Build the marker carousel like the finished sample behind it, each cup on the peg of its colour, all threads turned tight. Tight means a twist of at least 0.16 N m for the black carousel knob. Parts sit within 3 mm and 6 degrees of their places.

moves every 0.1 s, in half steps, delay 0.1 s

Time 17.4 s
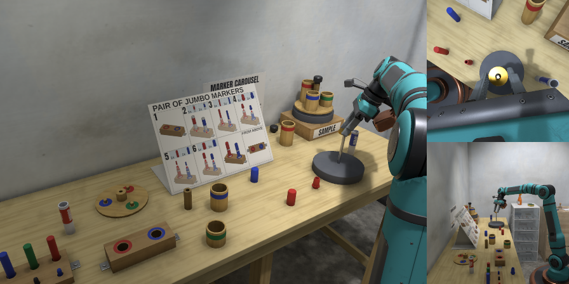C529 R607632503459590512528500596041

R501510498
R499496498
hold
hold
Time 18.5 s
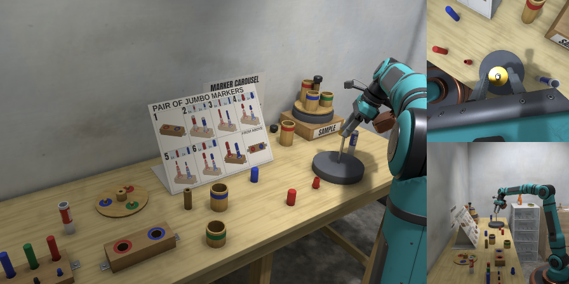C529 R607633503459590512528500596041

R500498494
R503498495
R503498497
R504498499
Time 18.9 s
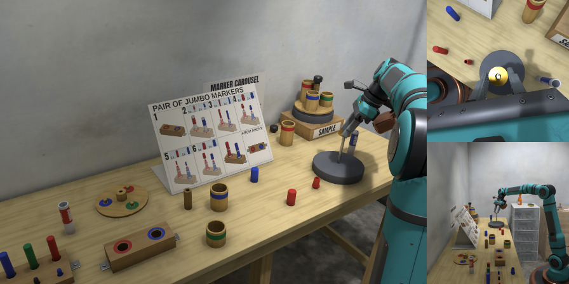C529 R607633502459590512528500596041

R502498501
R501498502
R499496502
R496498501
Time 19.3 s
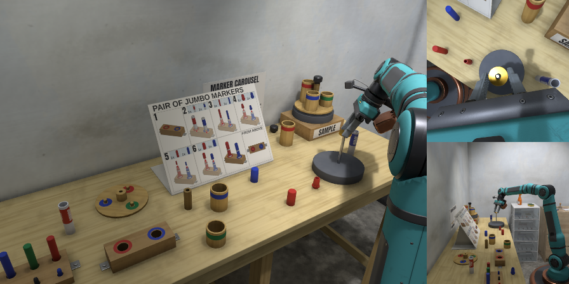C529 R608633503459590512528500596041

R496498499
R495498497
R494498495
hold
